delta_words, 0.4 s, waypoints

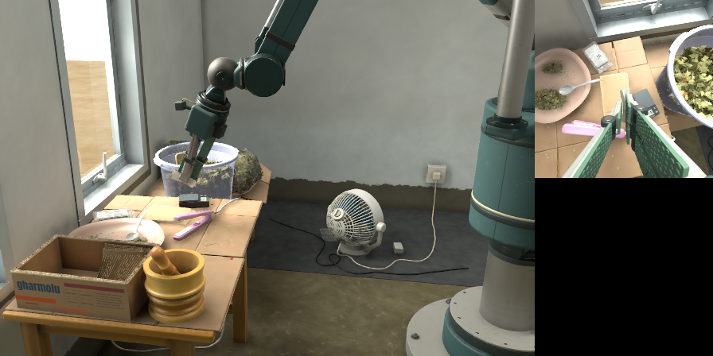R -221 518 1426, -37 92 11, 34 3 94, 6. Camera 642, 0 35 94, 100 0 0

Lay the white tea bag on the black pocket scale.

R left 8 down 25 away 43 tipaway 2 ccw 2 tipright 15 close 2
